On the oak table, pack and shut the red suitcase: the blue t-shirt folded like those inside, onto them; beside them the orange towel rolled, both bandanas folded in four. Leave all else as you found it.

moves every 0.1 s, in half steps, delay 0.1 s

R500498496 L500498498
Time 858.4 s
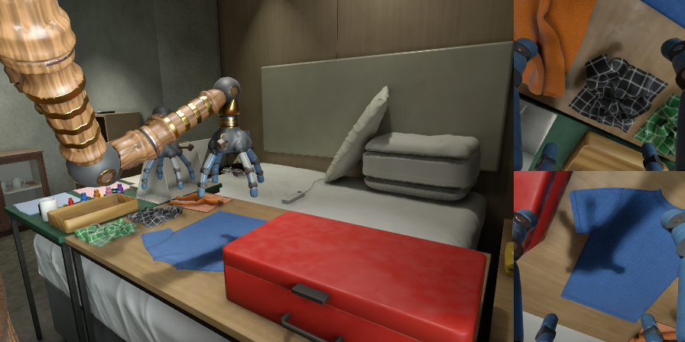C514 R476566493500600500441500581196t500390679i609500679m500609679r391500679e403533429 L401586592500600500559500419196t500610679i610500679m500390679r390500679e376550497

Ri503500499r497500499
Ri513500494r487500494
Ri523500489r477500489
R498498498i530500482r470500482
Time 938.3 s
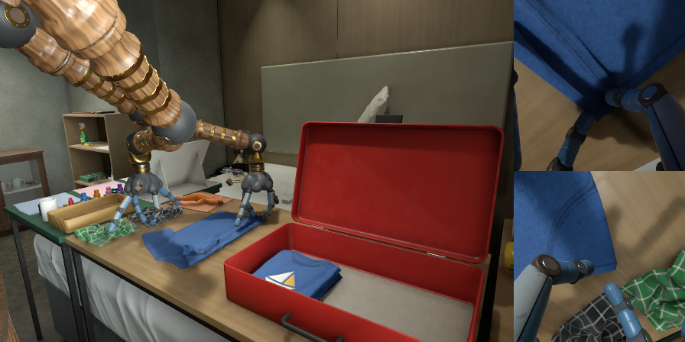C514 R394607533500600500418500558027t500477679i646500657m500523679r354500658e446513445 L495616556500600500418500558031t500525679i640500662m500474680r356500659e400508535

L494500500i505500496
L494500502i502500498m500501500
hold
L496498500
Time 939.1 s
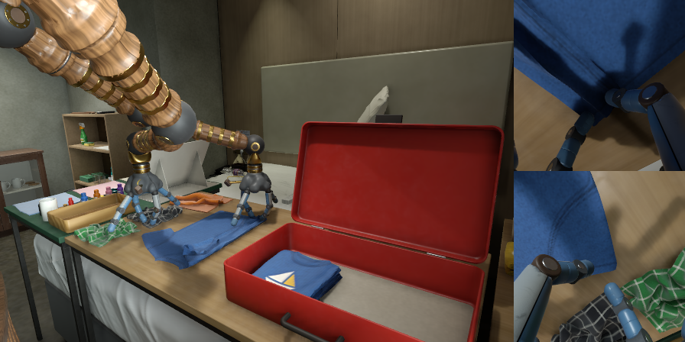C514 R394607533500600500418500558027t500477679i646500657m500523679r354500658e446513445 L494617557500600500418500558029t500524679i646500657m500476679r354500658e399508535

L496498500
L492500502
L488500505
L484500507
L480500509
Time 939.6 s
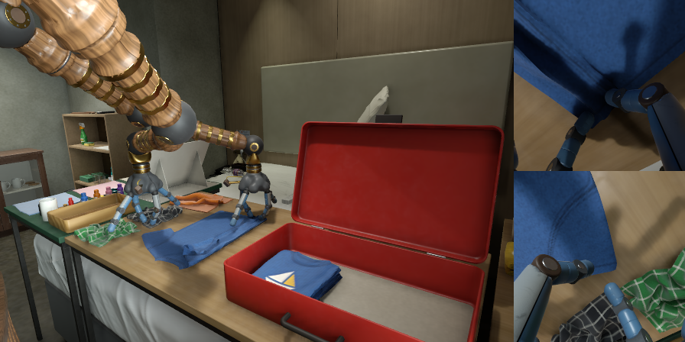C514 R394607533500600500418500558027t500477679i646500657m500523679r354500658e446513445 L492617558500600500418500558029t500524679i646500657m500476679r354500658e397509536

L479498511
L477498513
L477498511
L477498511
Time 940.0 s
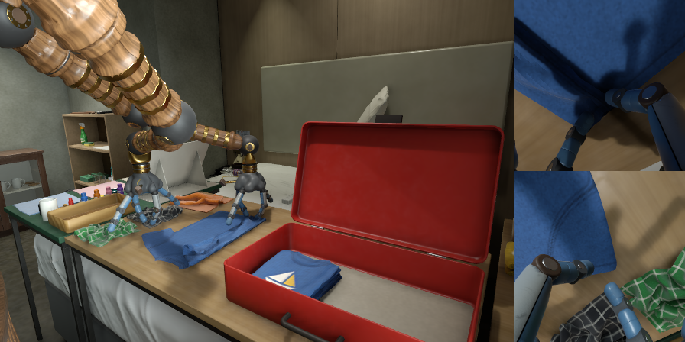C514 R394607533500600500418500558027t500477679i646500657m500523679r354500658e446513445 L488617561500600500419500558029t500524679i646500657m500476679r354500658e392510538

L477498513
L479498511
L477498513
L477496513e490496508
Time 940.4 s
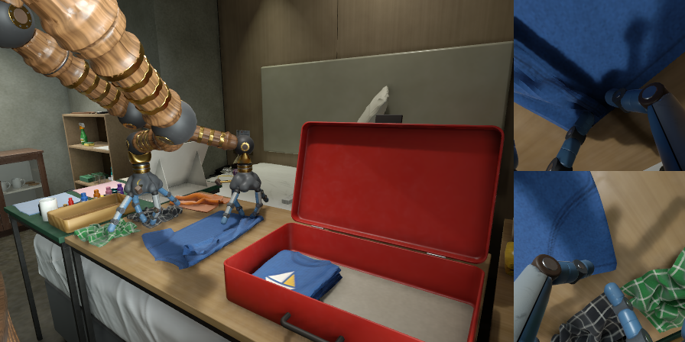C514 R394607533500600500418500558027t500477679i646500657m500523679r354500658e446513445 L483617564500600500418500558029t500524679i646500657m500476679r354500658e388510539

L477496513e490494508
L479492513
L479490511
L479488511
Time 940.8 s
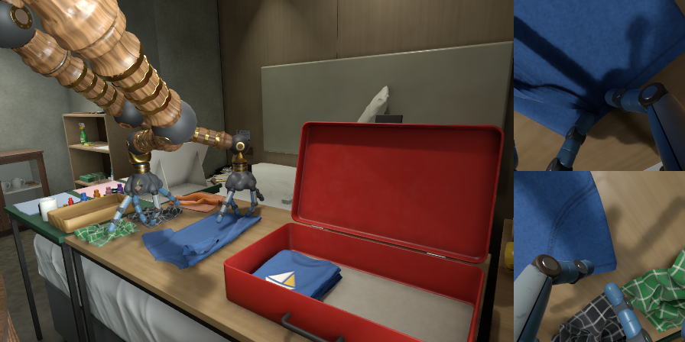C514 R394607533500600500418500558027t500477679i646500657m500523679r354500658e446513445 L478617568500600500419500558029t500524679i646500657m500476679r354500658e383509542

L479486511
L479484511
L479486511
L481488511
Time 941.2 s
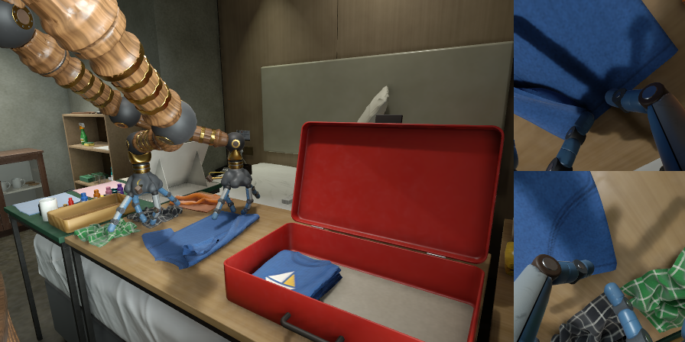C514 R394607533500600500418500558027t500477679i646500657m500523679r354500658e446513445 L474614571500600500419500558029t500524679i646500657m500476679r354500658e378509544

L479488513
L479488511
L479490511
L479490511
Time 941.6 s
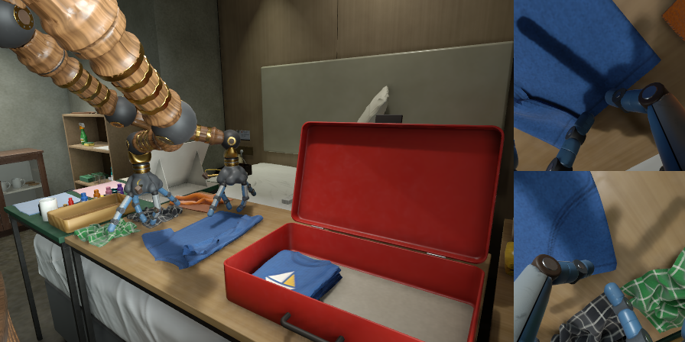C514 R394607533500600500418500558027t500477679i646500657m500523679r354500658e446513445 L470612574500600500418500558029t500524679i646500657m500476679r354500658e374508545

L479490511
L477490511e488492507
L477490511
L479490511
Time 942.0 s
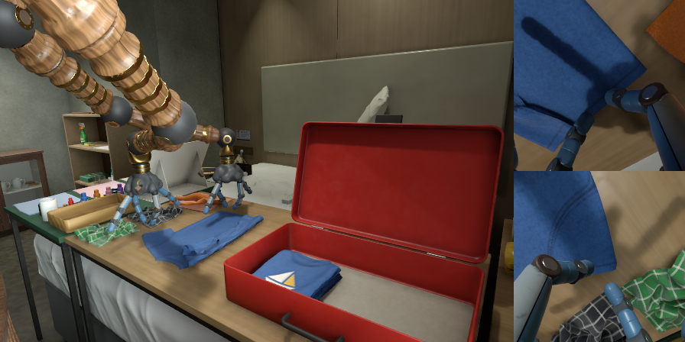C514 R394607533500600500418500558027t500477679i646500657m500523679r354500658e446513445 L465611577500600500419500558029t500524679i646500657m500476679r354500658e370507547

L477492511
L477492511
L477492511
L479492511
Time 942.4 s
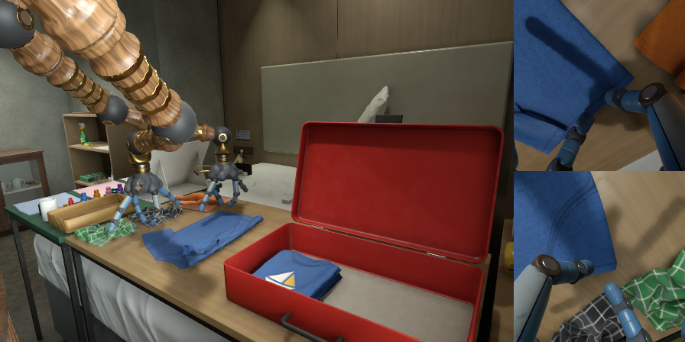C514 R394607533500600500418500558027t500477679i646500657m500523679r354500658e446513445 L460609580500600500418500558029t500524679i646500657m500476679r354500658e365507548

L479492511
L479494511
L482494509
L488494505
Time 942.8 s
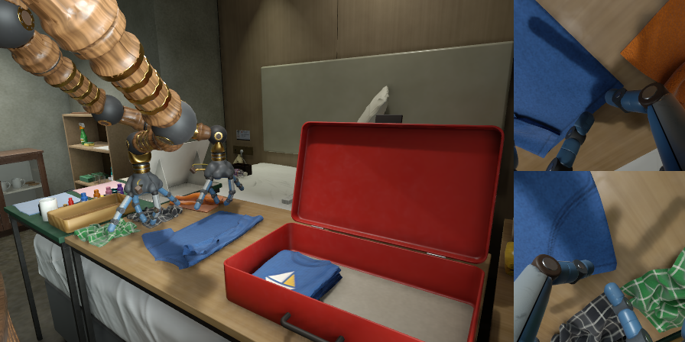C514 R394607533500600500418500558027t500477679i646500657m500523679r354500658e446513445 L456608583500600500418500558029t500524679i646500657m500476679r354500658e362507548

L492496504
hold
hold
hold
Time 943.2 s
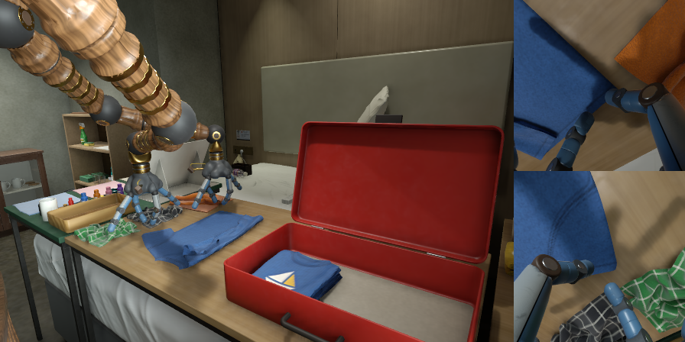C514 R394607533500600500418500558027t500477679i646500657m500523679r354500658e446513445 L455608584500600500418500558029t500524679i646500657m500476679r354500658e361507549

R496500498 L498498500
R494504500 L496502502
R490508504 L494506504
R488510505 L492510506
R486514505 L492514508
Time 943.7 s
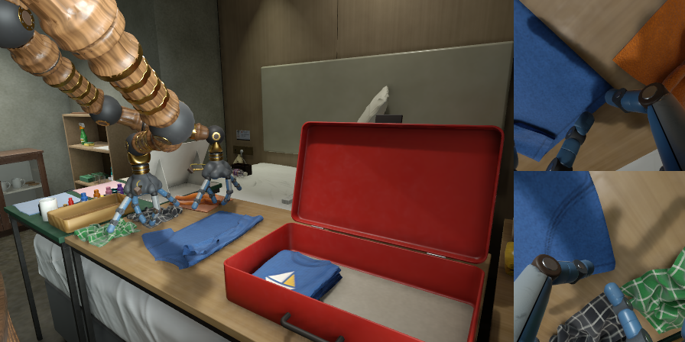C514 R392608534500600500418500558027t500477679i646500657m500523679r354500658e442512446 L454609585500600500418500558029t500524679i646500657m500476679r354500658e361507548

R488518505 L494516508e514498499
R488522503 L494518506e512502497
R492522502 L496518504e512508493
R494522500 L498518500e512510491
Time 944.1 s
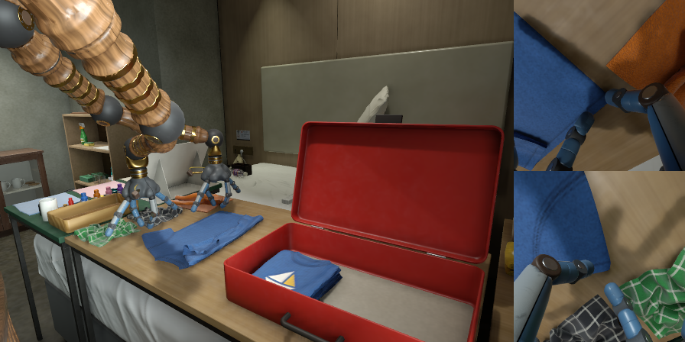C514 R389613536500600500418500558027t500477679i646500657m500523679r354500658e436512447 L452614587500600500418500558029t500524679i646500657m500476679r354500658e362508548

R498518500 L498514498e512506495
R498514498 L498510496
R500508496 L498506498
hold
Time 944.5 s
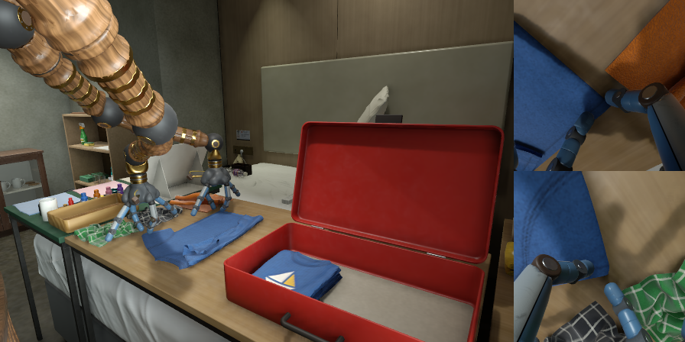C514 R389617536500600500418500558027t500477679i646500657m500523679r354500658e433513448 L452617588500600500418500558029t500524679i646500657m500476679r354500658e363509547

hold
hold
hold
R500500498 L500500498
hold
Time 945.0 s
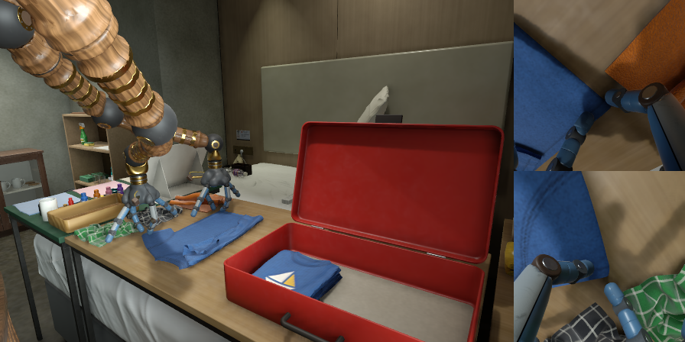C514 R389618536500600500418500558027t500477679i646500657m500523679r354500658e433513448 L452618588500600500418500558029t500524679i646500657m500476679r354500658e364509547

R498500496
L498498496
R500500496 L498500496
hold
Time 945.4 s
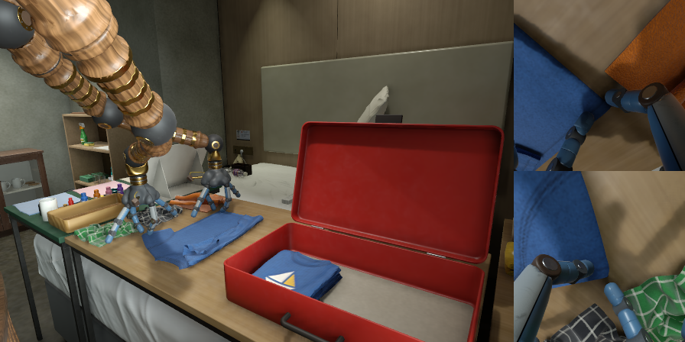C514 R389618536500600500418500558027t500477679i646500657m500523679r354500658e433513447 L452618588500600500418500558029t500524679i646500657m500476679r354500658e364509547

R500500496 L500498498
L500500498
R500500496
hold
